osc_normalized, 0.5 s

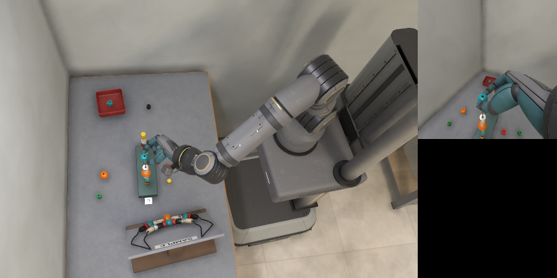R 542 45 1005, 67 0 -74, 0 -100 0, 7, tips 13 25 104, 13 52 105, 6 38 53. Base. Camera 570 431 1959, -19 -38 -90, -97 22 11

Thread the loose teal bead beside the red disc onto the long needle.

[0.003, 0.004, -0.312, 0.000, 0.000, 0.000, 1.00, 0.000, 0.000, 0.000, 0.000, 0.000, 0.000, 0.000, 0.000, 0.000, 0.000, 0.000, 0.000]
